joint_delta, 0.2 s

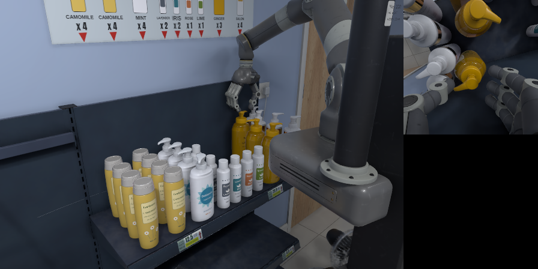R joints 34 54 41 70 -55 80 -103, 724 -124 285, 0 5 -100, 5 100 5, 57, tips 0 -41 176, 30 39 178, 0 39 178, -30 40 178. Torso joints 892. Base. Camera -368 568 601, 86 -38 -33, -41 -91 -3

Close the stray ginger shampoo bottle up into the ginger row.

R498500500501499499499501t500499500i500500500m500500500r500500500 B500500500
